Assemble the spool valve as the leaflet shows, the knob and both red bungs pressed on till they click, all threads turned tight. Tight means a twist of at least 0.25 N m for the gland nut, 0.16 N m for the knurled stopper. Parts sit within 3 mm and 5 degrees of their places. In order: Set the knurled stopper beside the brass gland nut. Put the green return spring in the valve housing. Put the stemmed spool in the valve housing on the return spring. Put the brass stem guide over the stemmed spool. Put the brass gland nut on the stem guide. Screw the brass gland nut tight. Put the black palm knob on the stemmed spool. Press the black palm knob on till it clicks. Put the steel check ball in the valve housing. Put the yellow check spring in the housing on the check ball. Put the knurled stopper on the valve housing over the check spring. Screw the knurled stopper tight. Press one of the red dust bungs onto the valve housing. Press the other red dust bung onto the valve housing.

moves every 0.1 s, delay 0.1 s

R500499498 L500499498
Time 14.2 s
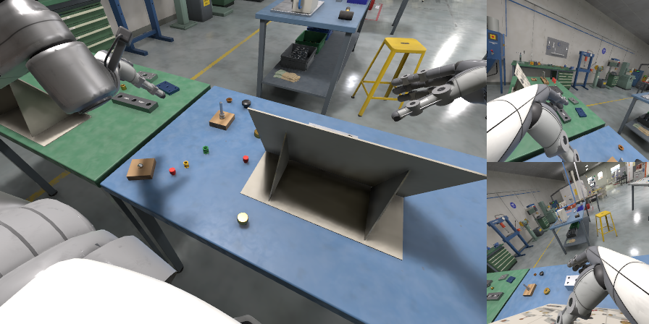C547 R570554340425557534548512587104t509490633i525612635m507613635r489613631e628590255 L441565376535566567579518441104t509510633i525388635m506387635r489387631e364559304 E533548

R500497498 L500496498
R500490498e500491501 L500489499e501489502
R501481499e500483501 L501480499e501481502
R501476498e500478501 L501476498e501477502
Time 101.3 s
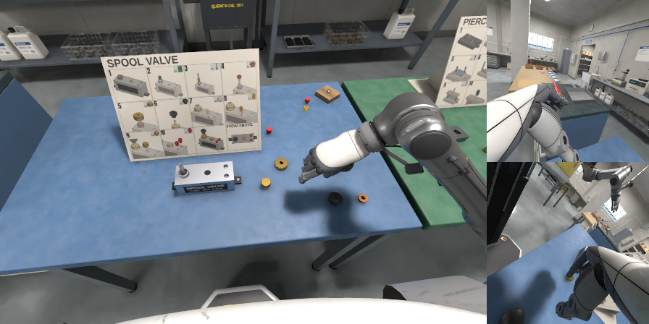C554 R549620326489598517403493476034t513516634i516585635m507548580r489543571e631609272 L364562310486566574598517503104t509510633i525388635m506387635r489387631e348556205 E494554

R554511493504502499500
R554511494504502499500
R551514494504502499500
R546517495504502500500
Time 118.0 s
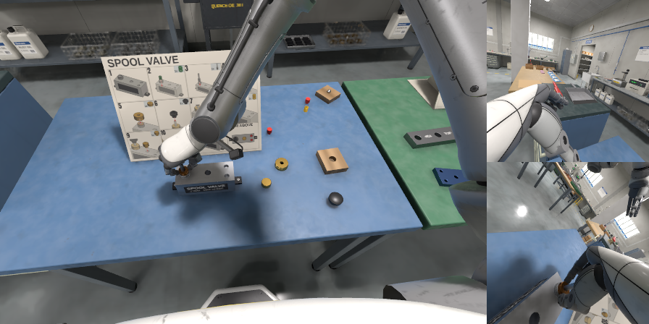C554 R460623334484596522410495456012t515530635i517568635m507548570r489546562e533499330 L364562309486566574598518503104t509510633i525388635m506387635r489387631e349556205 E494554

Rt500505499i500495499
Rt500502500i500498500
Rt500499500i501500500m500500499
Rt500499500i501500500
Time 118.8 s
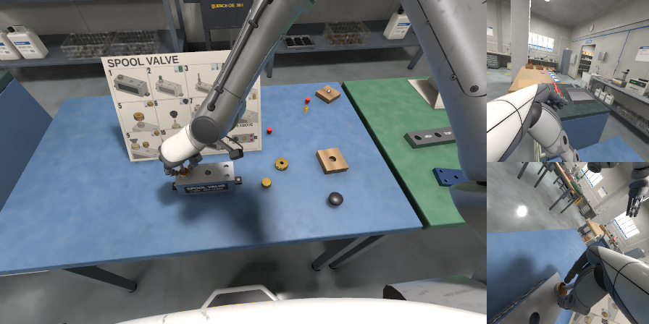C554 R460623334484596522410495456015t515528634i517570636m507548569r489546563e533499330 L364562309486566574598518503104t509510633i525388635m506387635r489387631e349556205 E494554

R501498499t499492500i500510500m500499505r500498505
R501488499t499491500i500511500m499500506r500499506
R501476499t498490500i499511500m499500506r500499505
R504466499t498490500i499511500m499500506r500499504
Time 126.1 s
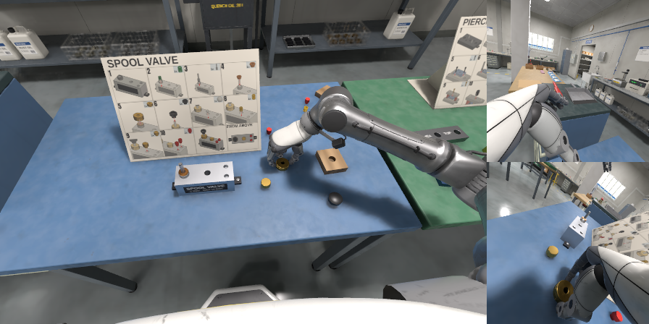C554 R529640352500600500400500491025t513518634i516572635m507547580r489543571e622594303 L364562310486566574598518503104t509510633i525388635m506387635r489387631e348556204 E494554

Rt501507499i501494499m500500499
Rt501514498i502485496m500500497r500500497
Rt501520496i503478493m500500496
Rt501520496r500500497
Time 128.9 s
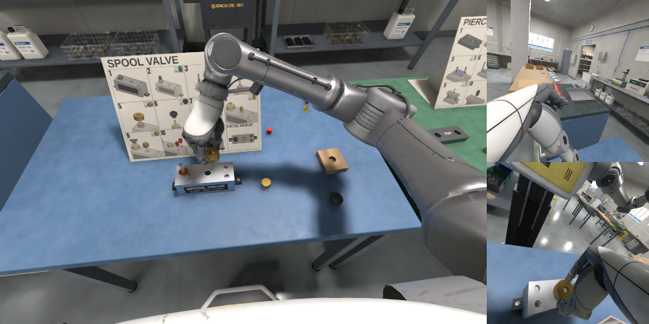C554 R476611337500600500454500411022t514521634i516570635m507549567r489547561e563578339 L364562309486566574598518503104t509510633i525388635m506387635r489387631e349556204 E494554

R470491490500482500500t501522495
R472495491501483500500t501522495
R480501493501487500500t501522495
R489506495501491500500t501522495e480492500
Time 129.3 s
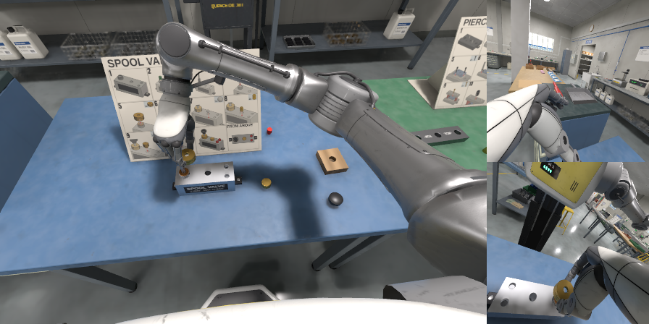C554 R463609333500600500479500402022t514521634i516570635m507549567r489547561e546574339 L364563309486566574598518503104t509510633i525388635m506387635r489387631e349556205 E494554

R496505497500495501500t501522495e490490502
R500501499500498501500t501522495e497491502
R501499499t501522495e499495501
Rt501522495e498496501
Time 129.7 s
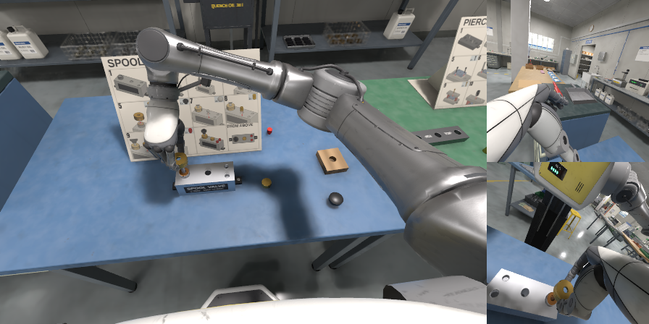C554 R460611333500600500486500401022t514521634i516570635m507549567r489547561e544571340 L364562309486566574598518503104t509510633i525388635m506387635r489387631e349556205 E494554

Rt500522495
Rt500522495
Rt500522495
Rt500522495
R502499499t500522495
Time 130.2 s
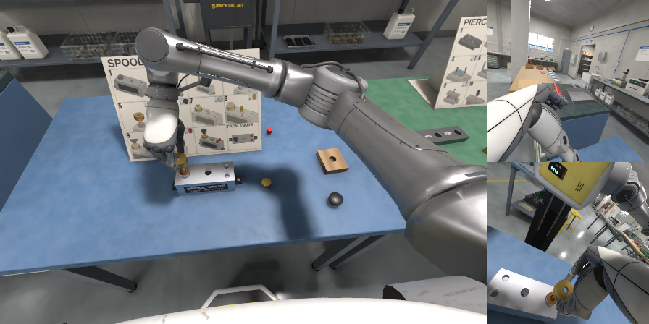C554 R460611333500600500486500401022t514521634i516570635m507549567r489547561e544570340 L364562309486566574598518503104t509510633i525388635m506387635r489387631e349556205 E494554

Rt500522495i504479493
R502498499t500522495
Rt500522495
Rt500522495
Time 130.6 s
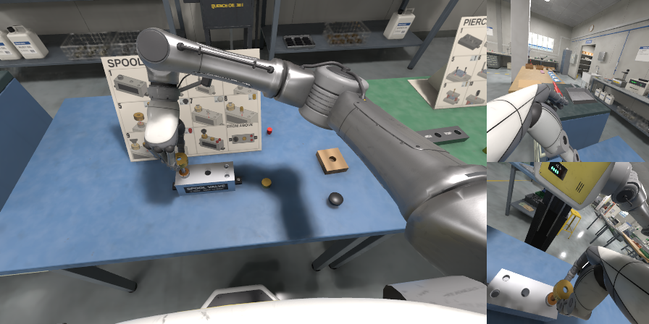C554 R461611333500600500486500401022t514521634i518570635m507549567r489547561e544570340 L364562309486566574598518503104t509510633i525388635m506387635r489387631e349556205 E494554

R501499499t500522495
R501502499t500522495
R500507499t500522495
R500509499t500522495
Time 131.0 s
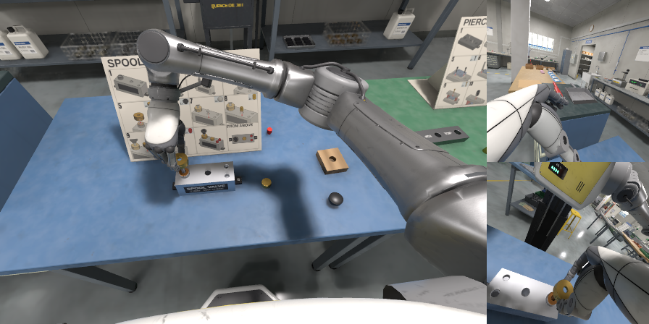C554 R460612333500600500486500401022t514521634i518570635m507549567r489547561e544571340 L364562309486566574598518503104t509510633i525388635m506387635r489387631e349556205 E494554

R501508499t500522495
R501506499t500522495
R501504499t501522495
R501502499t501522495
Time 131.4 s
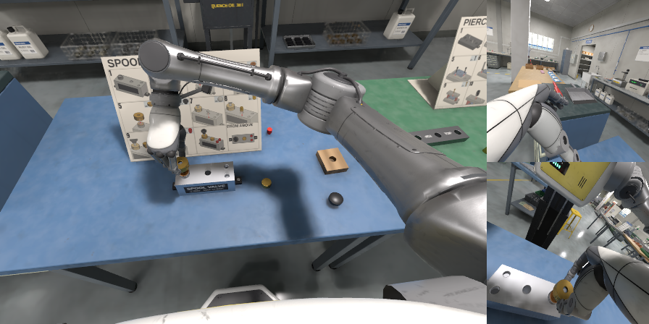C554 R460615333500600500486500401022t514521634i518570635m507549567r489547561e544573339 L364562309486566574598518503104t509510633i525388635m506387635r489387631e349556204 E494554

Rt501522495
Rt501522495
Rt501522495
Rt501522495
R502503499t501522495
R502510499t501522495
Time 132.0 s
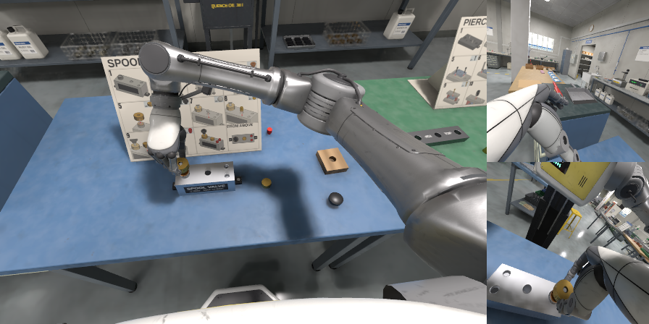C554 R460616333500600500486500401022t514521634i518570635m507549567r489547561e544573339 L364562309486566574598518503104t509510633i525388635m506387635r489387631e349556205 E494554

R502513500t501522495
R501510499t501522495
R501507499t501522495
R501505499t501522495
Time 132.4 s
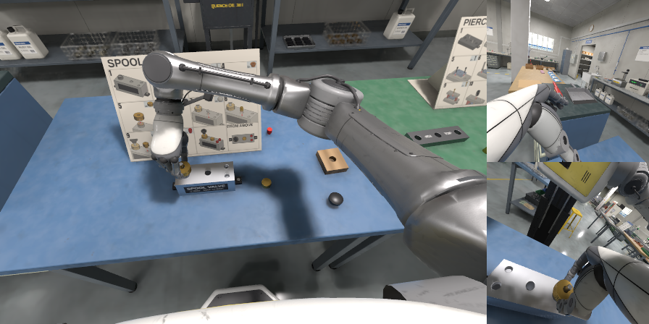C554 R460621333500600500486500401022t514521634i518570635m507549567r489547561e544576338 L364562309486566574598518503104t509510633i525388635m506387635r489387631e349556204 E494554

R501502499t502522495
R501500499t502522495
Rt502522495
Rt502522495
Rt502522495
R501499499500510500500t502522495
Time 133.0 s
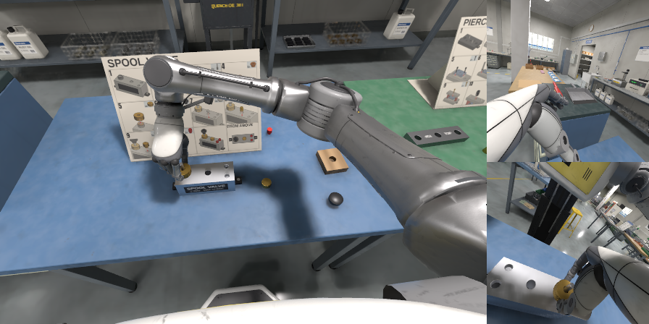C554 R460623333500600500486500401022t514521634i518570635m507549567r489547561e544577338 L364562309486566574598518503104t509510633i525388635m506387635r489387631e349556205 E494554

R500499499500527500500t502522495
R500500500500539500500t502522495
R501500500500543500500t502522495i502480493
R501500500500544501500t502521496
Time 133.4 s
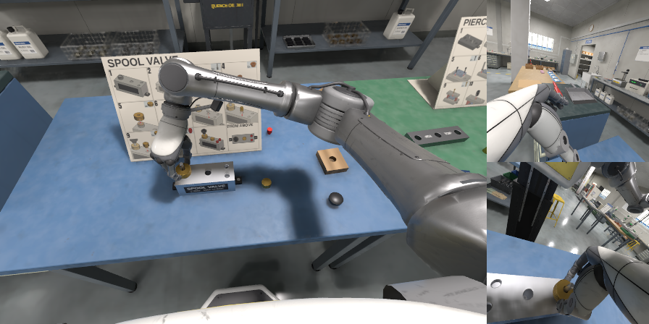C554 R460623333501600500446500416022t514521634i518570635m507549567r489547561e556581338 L364562309486566574598518503104t509510633i525388635m506387635r489387631e349556205 E494554

R500500501500544501500t502521496
R501500501500544501500t502521495
R501500501501544501500t502522495
R501500501501544501500t502521495e512526486
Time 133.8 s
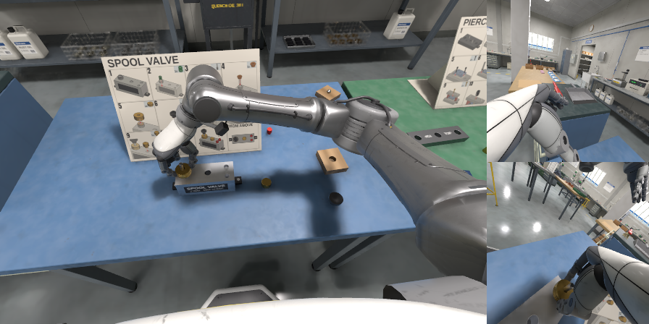C554 R459623334501600500405501468022t514521634i518570635m507549567r489547561e568588334 L364562309486566574598517503104t509510633i525388635m506387635r489387631e349556205 E494554

R502500501501544501500t502521496i502479493
R502500501501544500500t502521496
R502500501501544500500t502521496
R502500501501544500500t502521495i503479493
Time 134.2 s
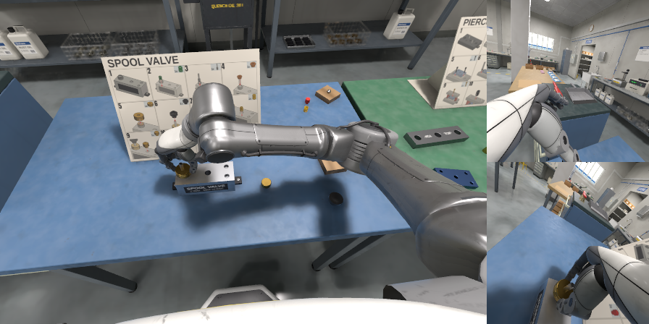C554 R459623335500600499406500533022t514521634i516570635m507549567r489547561e566601328 L364562310486566574598517503104t509510633i525388635m506387635r489387631e349556205 E494554

R503500501501544500500t502521495
R503500501501544499500t502521495e465518487
R503500500501544499500t502521495e466498501
R503500500501534499500t502521495e475486509
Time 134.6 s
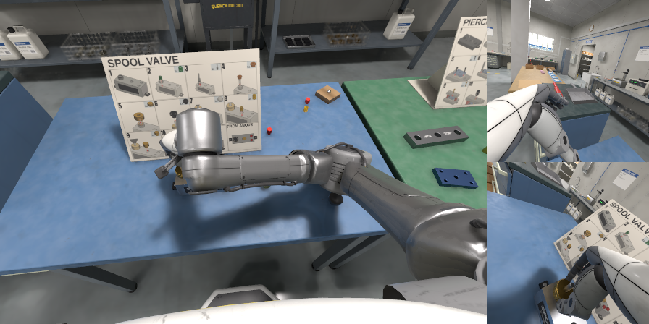C554 R460623336499600499439500579022t514521634i516570635m507549567r489547561e557608323 L364562310486566574598518503104t509510633i525388635m506387635r489387631e349556205 E494554

R502499500501517499500t502521496
Rt502521496
Rt502522495
Rt502522495
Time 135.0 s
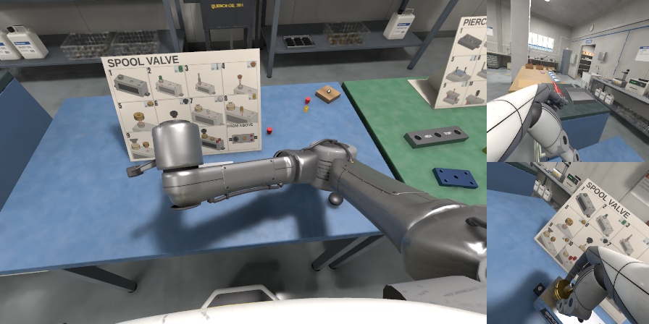C554 R460623336499600500467500594022t514521634i516570635m507549567r489547561e551605325 L364562310486566574598518503104t509510633i525388635m506387635r489387631e349556205 E494554

R502500499t501511498i502489497e500495503
Rt500500501i500499500e502491506
R501500499500487500500t500499500i500501500e515481514
R501500499500466500500
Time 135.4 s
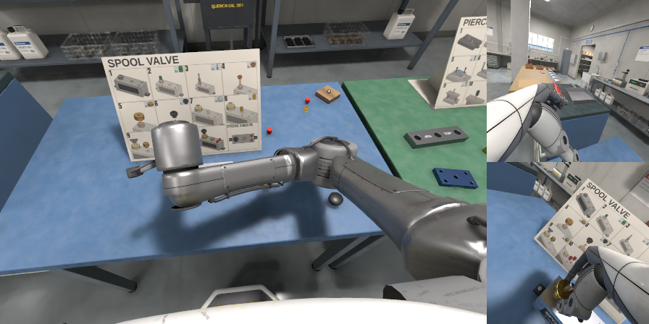C554 R460623336500600500464500593024t513520634i516571636m507549567r489547561e554600328 L364562310486566574598517503104t509510633i525388635m506387635r489387631e349556205 E494554

R501499498499453500500t500500499i500501500e542473516
R501498498499448500500t500499500
R501498497499447501500t499496500i500503500
R501498497499447502500t499497500
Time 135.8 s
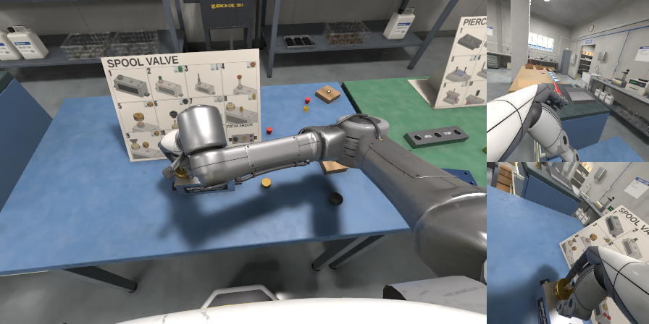C554 R459623335502600501418501557026t513519634i516573636m507549567r489547561e566591333 L364562310486566574598518503104t509510633i525388635m506387635r489387631e348556205 E494554

R501498497499447502500t500499500i501501499
R502498498498447501500t500502500
R502497499498448501500t500503500e483463513
R501496499499448501500i500499500
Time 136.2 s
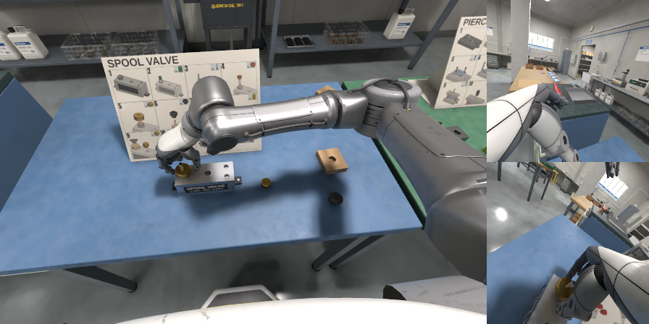C554 R460624334502600501404502471029t513517634i517577635m507549567r489547561e569570341 L364562309486566574598518503104t509510633i525388635m506387635r489387631e349556205 E494554

R501496498499448501500
R502497497498447500500t500501500i500497500
R502498497498447500500
R501498498499447500500i500497500
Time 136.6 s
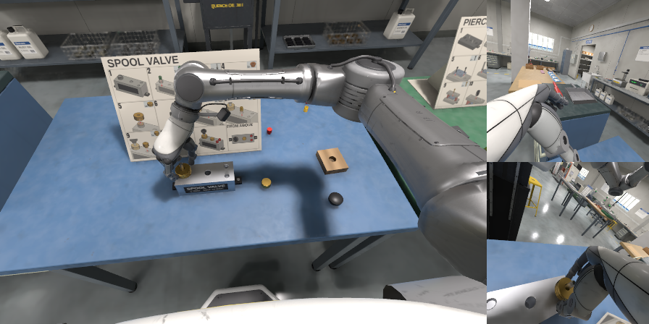C554 R461623334500600501454501411027t513519634i516576635m507549567r489547561e552567342 L364562309486566574598518503104t509510633i525388635m506387635r489387631e349556205 E494554

R501498499500459499500
R501498498500480499500i500498500
hold
hold
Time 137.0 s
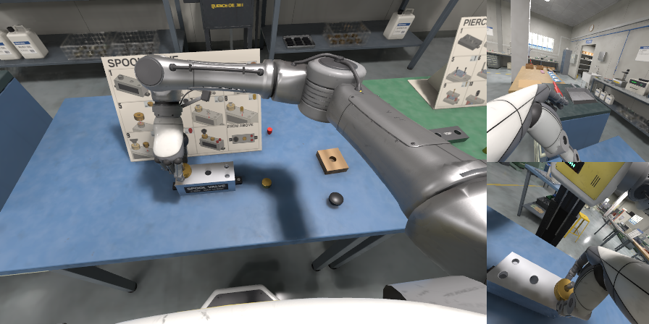C554 R461623334500600500498500400026t513519634i516575635m507549567r489547561e542566341 L364563309486566574598517503104t509510633i525388635m506387635r489387631e349556205 E494554

hold
Rt501504500m500498513r500497511
Rt501506500i500499500
hold
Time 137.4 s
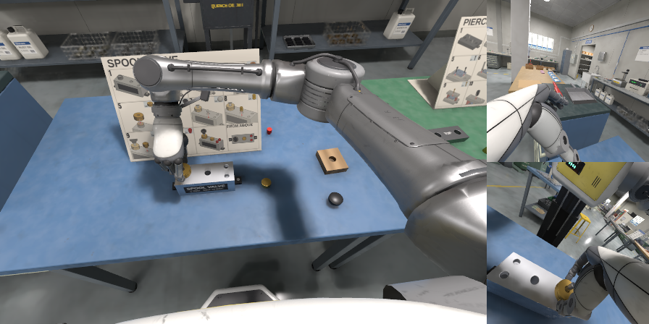C554 R461623333500600500499500400024t514520634i516575635m507547574r489544566e541566341 L364562309486566574598518503104t509510633i525388635m506387635r489387631e349556205 E494554

R501499499500501500500t500507499i501492498m500501502r500500502
Rt501515497i502484496m500500497r500500497
R501499499t501521495i503478493
Rt501521495m500500496r500500497
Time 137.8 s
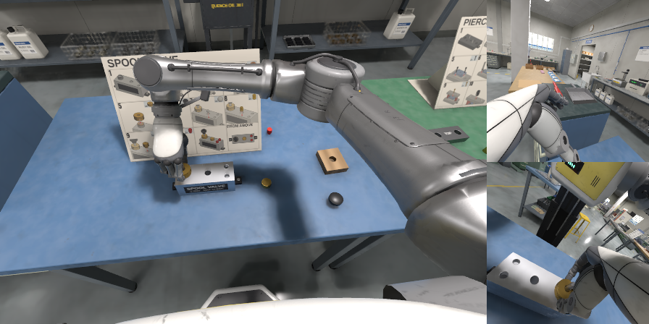C554 R461623333500600500498500400021t514523634i516573635m507547578r489544569e541566341 L364562309486566574598518503104t509510633i525388635m506387635r489387631e349556204 E494554

R501499499500504500500t501522495i503478494m500500497r500500497
R500499499500521500500t501522495m500500497r500500497
R500499499500538500500t501521495m500500497r500500497e535502504
R501499500500547501500t502522494m500500497r500501497
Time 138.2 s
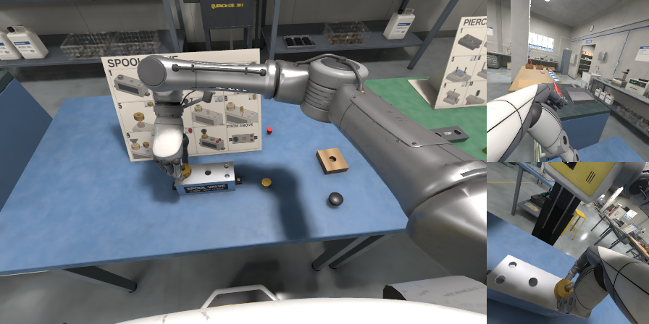C554 R461623334501600500476500403020t514523634i517572635m507547574r489544566e550566342 L364562309486566574598517503104t509510633i525388635m506387635r489387631e349556205 E494554

R501499501501550501500t502522494i503479493m500500497r500501497
R501499501501550501500t501521495m500500497r500501497
R501500501500550501500t501520495m500500497
R501499501500550501500t501520495m500501498r500501498e530510495
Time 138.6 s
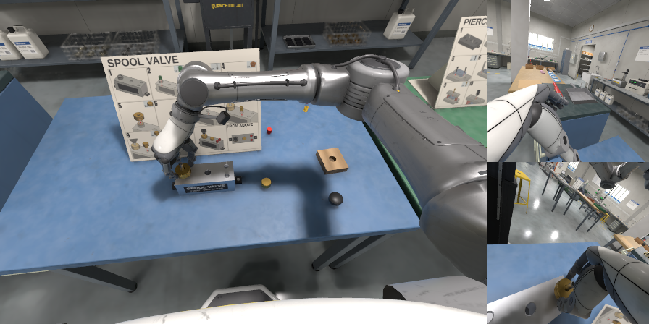C554 R460623334502600500416502445020t514524634i517573636m507547570r489545562e567566342 L364562309486566574598517503104t509510633i525388635m506387635r489387631e349556205 E494554

R501499501501550501500t501520495m500501498
R501499501501550501500t501520495m500502499r500502499e510538488
R501499501501551501500t501520495
R501499501501551501500t501520495
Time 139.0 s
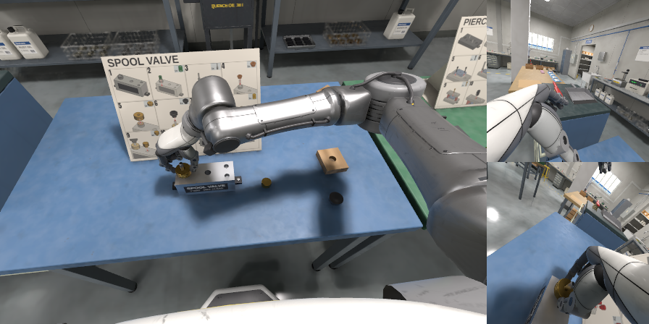C554 R460623334501600499400501508020t514524634i517573635m507548568r489546560e573575339 L364562310486566574598517503104t509510633i525388635m506387635r489387631e349556205 E494554

R502499501502550500500t501520495
R502499501502550499500t501520495i503478493
R502499501502547499500t501520495
R502499501502530499500t501521495
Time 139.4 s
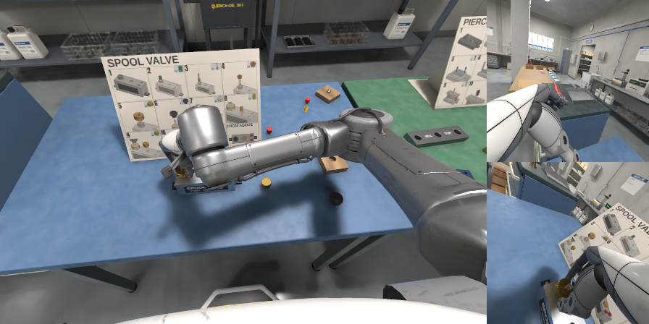C554 R460623335499600499440501580021t514523634i517573635m507549568r489547560e559594332 L364562310486566574598517503104t509510633i525388635m506387635r489387631e349556205 E494554

R502499500501511499500t501521495
Rt502522495
Rt502522495
Rt501517497i501484496
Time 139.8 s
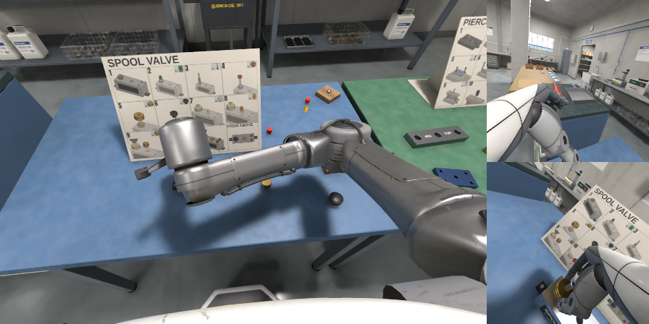C554 R460623335499600499455500590021t514523634i518572635m507549568r489547560e556595331 L364562310486566574598518503104t509510633i525388635m506387635r489387631e349556205 E494554

Rt500506499i500495499
R502499500500496500500t500499500i500501500
R502499499500479500500e519487507
R501499499500460500500i500501500
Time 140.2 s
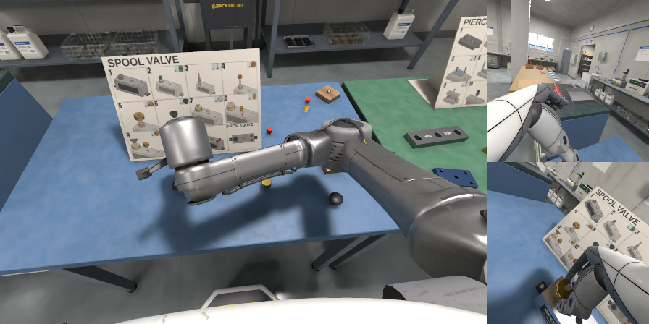C554 R460623335500600500449500586024t514521634i517574636m507549568r489547560e557595332 L364562310486566574598517503104t509510633i525388635m506387635r489387631e349556205 E494554

R501499498500451500500t500499500
R501499498500449500500t500498500i501502500
R501499498499449501500
R501498498499450501500t500499500
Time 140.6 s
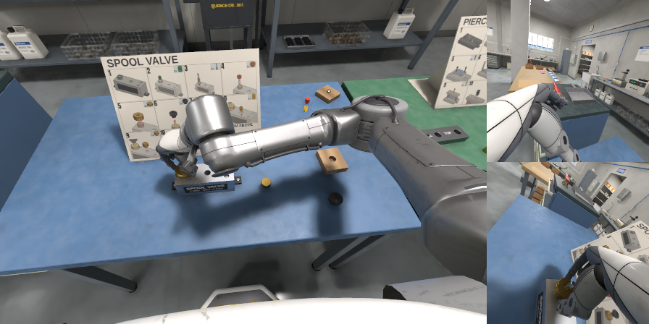C554 R460623334502600501402502522027t513519634i518576636m507549568r489547560e572579338 L364562309486566574598518503104t509510633i525388635m506387635r489387631e349556205 E494554

R502498498499450501500t500501500i500501500m500500501r500499501
R502498499498450501500t500502500i499503500m500499505r500498505
R502498499498450501500m500499505
R501497498499449501500m500499505r500499504
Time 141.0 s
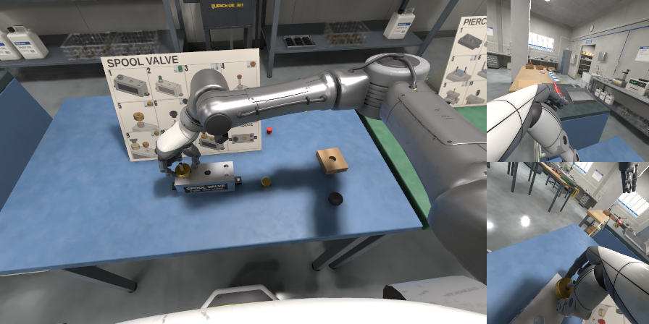C554 R460623334501600501414501449026t514521634i517579636m507548572r489545564e567563342 L364562309486566574598518503104t509510633i525388635m506387635r489387631e349556205 E494554

R501497498499449500500i499501500m500499505r500499504
R501497497499449500500m500499505r500499504
R501498497499449500500t500501500m500500505r500499504
R502498498499453499500r500499503
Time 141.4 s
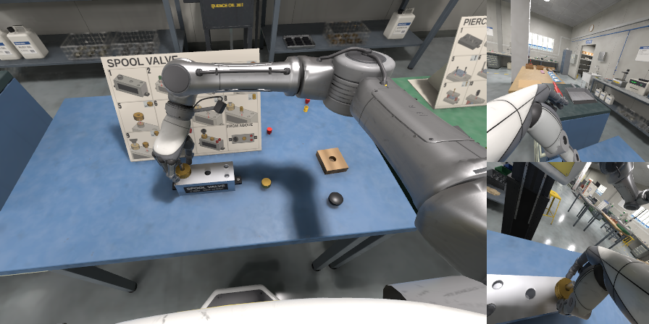C554 R461623334499600501473500404026t514521634i517580636m507547578r489544569e549564342 L364562309486566574598518503104t509510633i525388635m506387635r489387631e349556204 E494554

R501498498499471499500
R501499498500489499500
Rr500500501
hold
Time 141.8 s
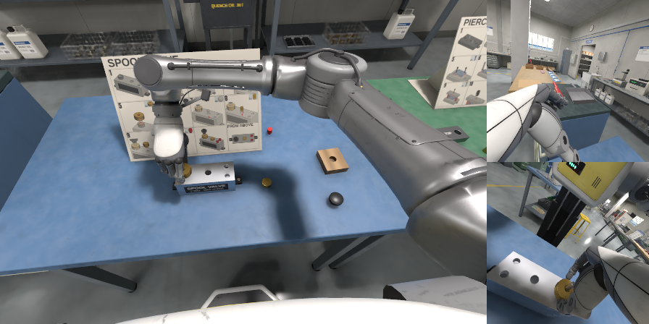C554 R461623334500600500499500400026t514521634i516580636m507547579r489543571e542563341 L364562309486566574598518503104t509510633i525388635m506387635r489387631e349556205 E494554

Ri500498500m499500501
Ri500494500
hold
R501499499500501500500i500494500
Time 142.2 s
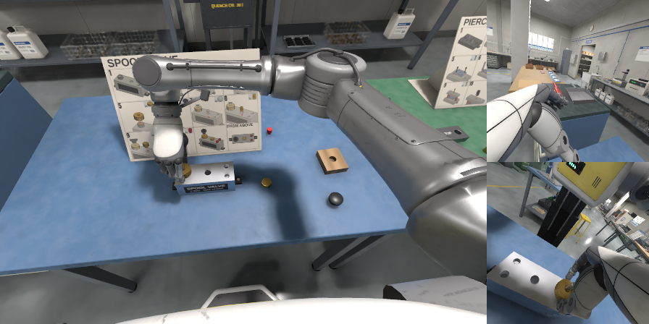C554 R461623334500600500499500400024t514521634i517576636m506547580r489543571e541563341 L364562309486566574598518503104t509510633i525388635m506387635r489387631e349556205 E494554

Ri500494500
R501499499500501500500i500498500
Rt501510499i501491498m500500499r500500499
Rt502518497i502484495m500500496r500500497
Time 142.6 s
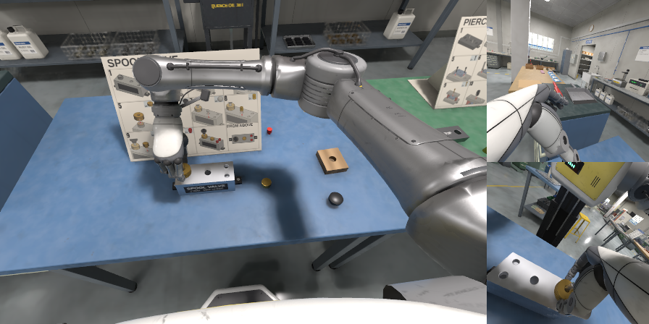C554 R461623334500600500498500400022t514522634i517573636m506547580r489543571e541563341 L364562309486566574598518503104t509510633i525388635m506387635r489387631e349556205 E494554

R501499499500504500500t502523495i503478493
R501499499500521500500t502522494m500500497r500500497e518499503
R501499500500538500500t502524494i503478493m500500497r500500497
R501499500500547501500t502523494i502478493m500500497r500500497
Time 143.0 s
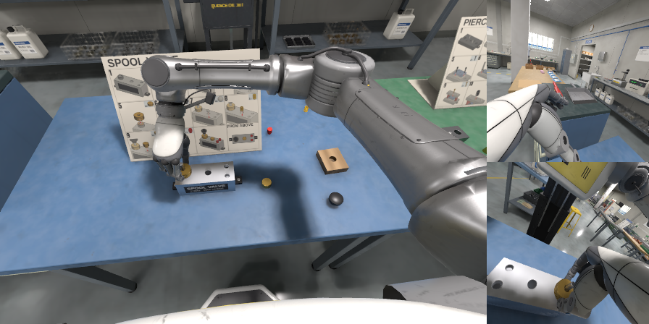C554 R461623334501600500468500405020t514524634i518572636m506547576r489543567e550563342 L364562309486566574598517503104t509510633i525388635m506387635r489387631e349556205 E494554

R501499500501550501500t502523495m500500497r500500497
R501500501501551501500t502523495m500500497r500501497
R501500502500551501500t502522495m500500497r500501497
R501500501500550501500t502522494m500500497r500501497
